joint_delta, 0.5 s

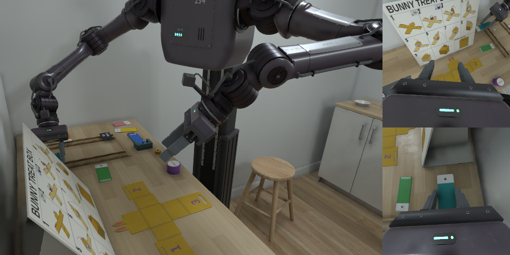R joints 14 61 -39 81 -47 10 -157, 457 -313 888, 28 54 -80, 89 -45 0, 44. L joints 29 78 -47 125 -38 -4 -112, 450 167 1091, 41 -58 -71, -82 -58 0, 59. Torso joints 896. Base. Camera 902 523 1379, -78 -51 -38, -56 83 5

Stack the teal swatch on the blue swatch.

R501500500499499502500488 B500500500
